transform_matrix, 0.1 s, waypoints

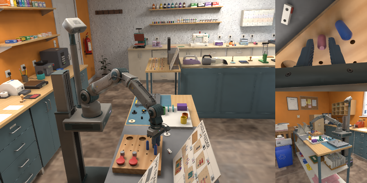R 567 -395 69, -1 0 -100, -61 -79 0, 27. Base. Camera 592 -1513 814, -10 94 -34, 99 9 -4
matrix: 0.790 -0.613 -0.007 0.567 -0.613 -0.790 0.000 -0.395 -0.006 0.005 -1.000 0.069; gripper: 0.027
base: 0.000 0.000 0.000

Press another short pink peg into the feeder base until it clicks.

matrix: 0.795 -0.606 -0.003 0.585 -0.606 -0.795 -0.002 -0.374 -0.001 0.004 -1.000 0.119
base: 0.000 0.000 -0.001
